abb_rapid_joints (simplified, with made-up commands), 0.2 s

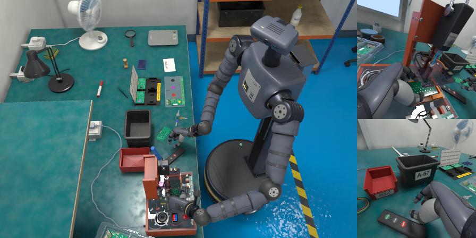R joints 16 7 -56 97 -36 -93 123, 505 -35 68, 53 19 -82, 47 -88 10, 8, tips 15 30 124, 15 62 126, 6 43 74, -10 40 66, -21 39 59. L joints 34 44 -35 63 116 -59 -19, 584 259 135, -21 -78 -60, -96 28 -3, 19, tips 15 -23 124, 15 -69 125, 7 -45 63, -11 -43 56, -22 -42 51. Torso joints 738. Base. Camera 758 838 1542, -19 -56 -81, -95 32 0
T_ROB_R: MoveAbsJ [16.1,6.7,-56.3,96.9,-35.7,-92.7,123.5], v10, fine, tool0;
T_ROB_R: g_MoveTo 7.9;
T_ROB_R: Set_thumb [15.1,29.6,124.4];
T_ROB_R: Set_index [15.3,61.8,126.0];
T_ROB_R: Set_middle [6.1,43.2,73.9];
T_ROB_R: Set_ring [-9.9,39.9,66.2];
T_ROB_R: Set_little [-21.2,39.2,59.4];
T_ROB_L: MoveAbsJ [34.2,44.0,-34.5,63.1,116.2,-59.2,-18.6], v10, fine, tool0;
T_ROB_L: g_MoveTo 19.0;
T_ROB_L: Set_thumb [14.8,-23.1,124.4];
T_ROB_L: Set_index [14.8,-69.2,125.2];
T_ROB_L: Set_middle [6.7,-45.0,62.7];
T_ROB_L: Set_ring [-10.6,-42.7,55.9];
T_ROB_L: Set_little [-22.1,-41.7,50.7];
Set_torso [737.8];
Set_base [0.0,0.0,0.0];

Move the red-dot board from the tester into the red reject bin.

T_ROB_R: MoveAbsJ [14.1,14.7,-56.8,102.7,-37.6,-91.6,119.6], v300, fine, tool0;
T_ROB_R: g_MoveTo 4.9;
T_ROB_R: Set_thumb [15.1,32.6,124.4];
T_ROB_R: Set_index [15.2,60.4,125.9];
T_ROB_R: Set_middle [5.8,44.1,73.2];
T_ROB_R: Set_ring [-10.0,40.4,65.9];
T_ROB_R: Set_little [-20.9,39.3,59.4];
T_ROB_L: MoveAbsJ [27.8,49.6,-30.8,69.9,119.4,-59.3,-18.6], v200, fine, tool0;
T_ROB_L: g_MoveTo 4.1;
T_ROB_L: Set_thumb [15.8,-35.1,121.6];
T_ROB_L: Set_index [16.3,-57.9,122.3];
T_ROB_L: Set_middle [6.7,-44.7,63.3];
T_ROB_L: Set_ring [-10.8,-42.9,55.7];
T_ROB_L: Set_little [-21.4,-41.1,50.8];
